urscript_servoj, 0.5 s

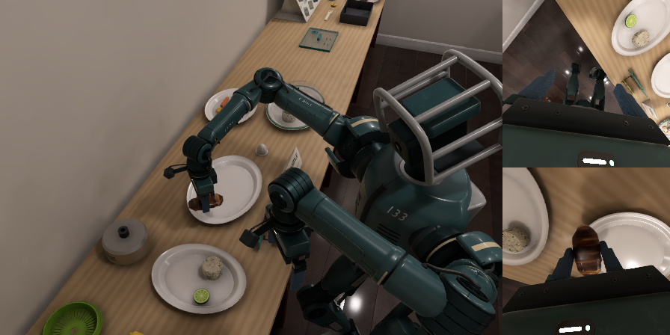R joints 119 52 -124 93 -73 79 33, 490 -311 102, 0 0 -100, 3 -100 0, 49. L joints 135 25 -103 90 -50 98 -117, 407 87 316, 0 0 -100, 0 -100 0, 110. Torso joints 357. Base. Camera 633 521 1039, -24 -68 -69, -94 33 0
servoj([2.0763, 0.9052, -2.1638, 1.6277, -1.2742, 1.3772, 0.5684]) # right
rq_move(142) # right
servoj([2.3518, 0.4406, -1.7991, 1.5707, -0.8724, 1.7023, -2.0467]) # left
rq_move(0) # left
set_torso([0.357])
set_base([0.000, 0.000, 0.0000])

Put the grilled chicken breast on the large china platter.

servoj([2.1266, 1.2008, -2.1627, 1.7493, -1.3947, 1.4780, 0.8308]) # right
rq_move(149) # right
servoj([2.3515, 0.4404, -1.7996, 1.5716, -0.8732, 1.7014, -2.0462]) # left
set_base([0.000, 0.000, 0.0002])
